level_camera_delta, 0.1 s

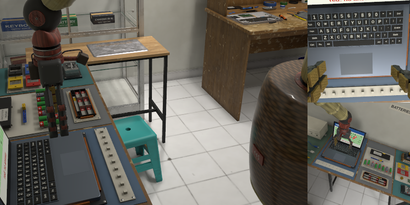R -248 478 789, -1 100 0, -32 -1 95, 112. Base. Camera 628, 0 47 88, 100 -1 0

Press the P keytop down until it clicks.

R502500500500500499520 B500500500
